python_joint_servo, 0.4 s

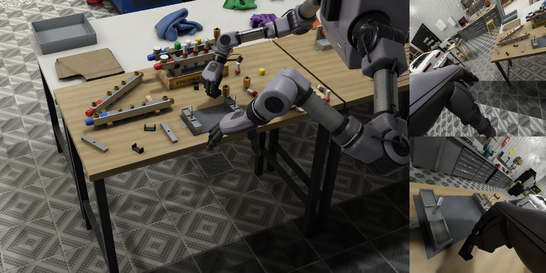R joints -7 43 84 80 -57 -68, 389 -456 60, 5 2 -100, 65 75 5, 0, tips 15 39 124, 21 55 125, 5 52 125, -11 40 59, -27 38 54. L joints 23 63 119 80 -86 -3, 480 400 458, 0 0 -100, -82 57 0, 96, tips 15 12 123, 26 -105 124, 5 -106 125, -16 -106 122, -40 -102 103. Torso joints 704. Base. Camera 729 1461 1335, -12 -78 -61, -99 16 -1
right.servo_j([-0.129, 0.743, 1.467, 1.392, -0.988, -1.193])
right.gripper.move(0.000)
right.move_thumb(0.015, 0.039, 0.124)
right.move_index(0.021, 0.055, 0.125)
right.move_middle(0.005, 0.052, 0.125)
right.move_ring(-0.011, 0.040, 0.059)
right.move_little(-0.027, 0.038, 0.054)
left.servo_j([0.401, 1.094, 2.074, 1.400, -1.503, -0.059])
left.gripper.move(0.096)
left.move_thumb(0.015, 0.012, 0.123)
left.move_index(0.026, -0.105, 0.124)
left.move_middle(0.005, -0.106, 0.125)
left.move_ring(-0.016, -0.106, 0.122)
left.move_little(-0.040, -0.102, 0.103)
torso.move(0.704)
base.move(0.000, 0.000, 0.000)

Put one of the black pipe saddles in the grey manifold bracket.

right.servo_j([-0.247, 0.835, 1.791, 1.403, -1.184, -1.331])
right.move_thumb(0.017, 0.054, 0.118)
right.move_index(0.020, 0.047, 0.122)
right.move_middle(0.005, 0.045, 0.122)
right.move_ring(-0.011, 0.041, 0.057)
right.move_little(-0.027, 0.039, 0.052)
left.servo_j([0.402, 1.093, 2.074, 1.399, -1.504, -0.059])
